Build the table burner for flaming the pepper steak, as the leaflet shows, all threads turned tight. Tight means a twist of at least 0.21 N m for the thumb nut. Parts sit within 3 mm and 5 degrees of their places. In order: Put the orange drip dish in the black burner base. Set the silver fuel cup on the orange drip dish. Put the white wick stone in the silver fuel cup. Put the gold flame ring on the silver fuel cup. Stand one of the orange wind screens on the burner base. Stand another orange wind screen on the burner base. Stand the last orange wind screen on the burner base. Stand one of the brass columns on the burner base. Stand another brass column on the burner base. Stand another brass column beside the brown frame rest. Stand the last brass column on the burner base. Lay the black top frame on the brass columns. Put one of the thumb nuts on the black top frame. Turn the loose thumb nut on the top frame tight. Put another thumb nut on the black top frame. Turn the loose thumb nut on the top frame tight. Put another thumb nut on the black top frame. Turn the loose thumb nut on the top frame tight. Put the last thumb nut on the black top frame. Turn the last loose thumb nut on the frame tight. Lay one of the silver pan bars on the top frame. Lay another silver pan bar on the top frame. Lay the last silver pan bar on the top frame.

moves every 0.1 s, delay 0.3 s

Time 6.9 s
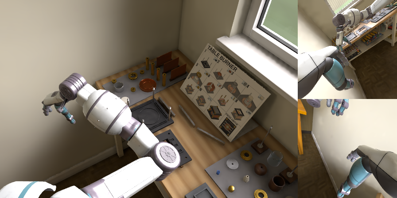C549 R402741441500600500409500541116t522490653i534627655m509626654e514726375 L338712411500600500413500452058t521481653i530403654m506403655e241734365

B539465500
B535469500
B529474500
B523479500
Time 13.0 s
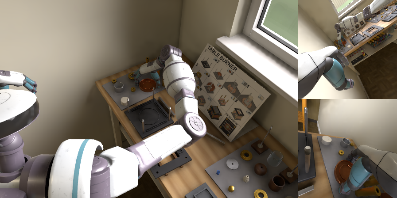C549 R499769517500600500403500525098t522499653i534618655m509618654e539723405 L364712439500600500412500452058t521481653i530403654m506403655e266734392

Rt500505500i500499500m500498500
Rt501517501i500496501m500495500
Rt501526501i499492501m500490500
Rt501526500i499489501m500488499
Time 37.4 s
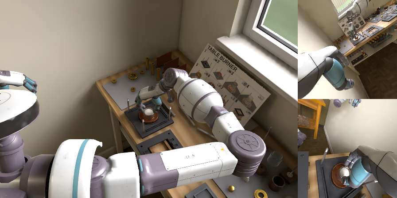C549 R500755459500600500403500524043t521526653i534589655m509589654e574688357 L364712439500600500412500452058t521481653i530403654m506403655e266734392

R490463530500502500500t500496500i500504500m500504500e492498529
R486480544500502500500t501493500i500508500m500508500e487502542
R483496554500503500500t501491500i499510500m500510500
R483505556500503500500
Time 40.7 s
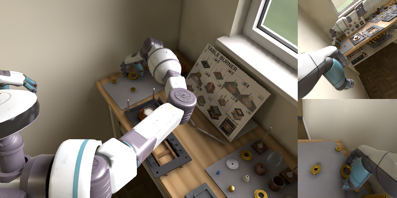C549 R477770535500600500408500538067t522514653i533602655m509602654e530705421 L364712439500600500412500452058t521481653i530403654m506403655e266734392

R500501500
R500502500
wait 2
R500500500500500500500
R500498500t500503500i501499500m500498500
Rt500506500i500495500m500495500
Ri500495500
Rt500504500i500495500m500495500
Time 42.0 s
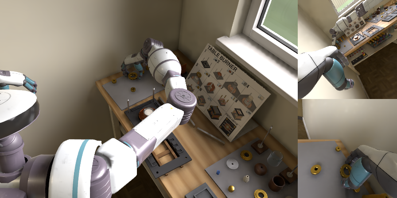C549 R477769535500600500408500538055t522520653i534596655m509596654e530705421 L364712439500600500412500452058t521481653i530403654m506403655e266734392

Rt500499500i500500499m500495500
Rt500504500i500498500m500499500
Rt501515498i499494499m500495498
Rt502525495i499488498m499491497
Rt502526495i499488498m499489497
Rt502526494i499486497m499487496
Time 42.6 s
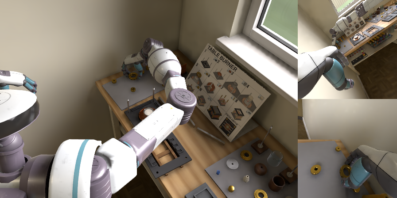C549 R477769535500600500408500538047t521523653i534591655m509591654e530705421 L364712439500600500412500452058t521481653i530403654m506403655e266734392

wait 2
R501489498e505492498
R502478493e511488494
R508474477501501500500e528487480
R512481458500502500500e541491465
R518486446e548491454
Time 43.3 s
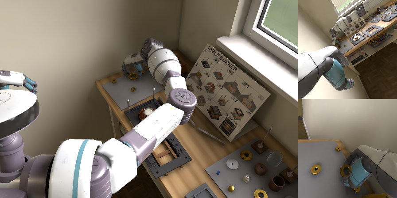C549 R477767534500600500408500539045t521524653i534591654m508590654e532703420 L364712439500600500412500452058t521481653i530403654m506403655e266734392

R518486444500502501500e545490453
R517487445499502501500
R516488445499503501500
R516487445
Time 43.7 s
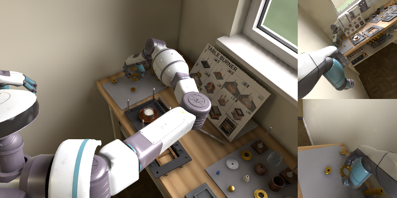C549 R482759518501600501409501540045t521524653i534591654m508590654e549699404 L364712439500600500412500452058t521481653i530403654m506403655e266734392

R517487445499502501500
R517488445499502501500e528484450
R518487445499503500500
R517487445
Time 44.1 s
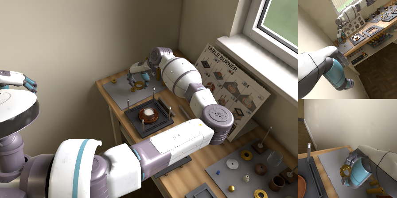C549 R488754496501600501410500544045t521524653i534591654m508590654e563695385 L364712439500600500412500452058t521481653i530403654m506403655e266734392

R517488445499502501500
R516494448499502501500
R515502455499502501500
R509512472
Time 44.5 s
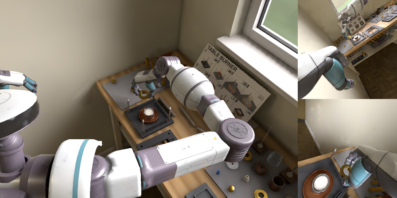C549 R495749474501600501411500547045t521524653i534591654m508590654e572688364 L364712439500600500412500452058t521481653i530403654m506403655e266734392

R504519489
R500515500499500500500
R499507502
hold
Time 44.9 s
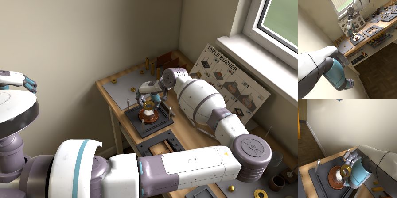C549 R500751459500600501413499549045t521524653i534591654m508590654e576685351 L364712438500600500412500452058t521481653i530403654m506403655e266734392

R500499499
hold
hold
hold
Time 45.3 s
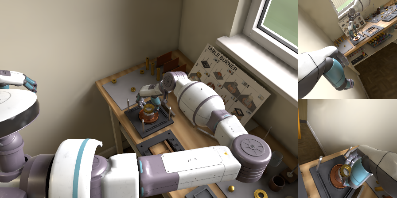C549 R500754460500600500413500549045t521524653i534591654m508590654e576685351 L364712439500600500412500452058t521481653i530403654m506403655e266734392

R500501500501500503500
R501502499503500506500
R502503498505500509500
R502503499505500509500
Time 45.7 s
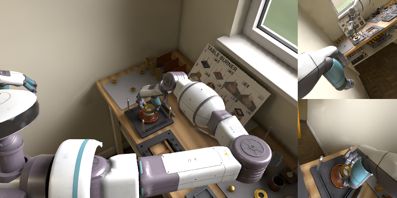C549 R500754459500600500413500549045t521524653i534591654m508590654e576685351 L364712439500600500412500452058t521481653i530403654m506403655e266734392

R502504500504500507500
R501504500
R501503500501500501500
R502501499
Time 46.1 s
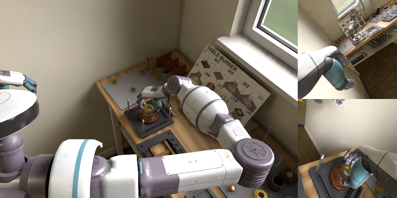C549 R500755459489599506413487548045t521524653i534591654m508590654e576684347 L364712438500600500412500452058t521481653i530403654m506403655e266734392

R502501498
R502501498499500498500
R499501500497500495500
R498501501496500493500i498485497m500488496
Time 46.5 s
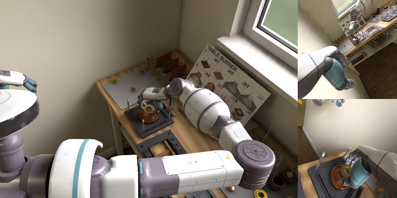C549 R500756459487599508414485548045t521524653i534591654m508590654e577684346 L364712439500600500412500452058t521481653i530403654m506403655e266734392

R496501502496500492500
R497502502496500493500
R497502502497500495500
R498503501498500497500
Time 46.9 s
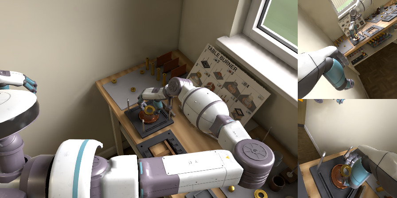C549 R500757459494600504413493548045t521524653i534590654m509590654e576685349 L364712439500600500412500452058t521481653i530403654m506403655e266734392

hold
R499500500
hold
hold
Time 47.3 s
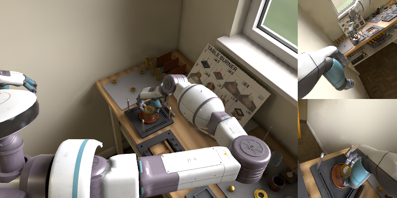C549 R500758459500600500413500548045t521524653i534590654m509590654e575686352 L364712439500600500412500452058t521481653i530403654m506403655e266734392

hold
Rt501513498i499493499m500494499
Rt500499500i500499500m500499500
R500499500i500501500m500501500
hold
Rt500501500i500501500m500501500
R500498500t501500500i500501500m500501500
R500488500t500496500i500505500m500505500
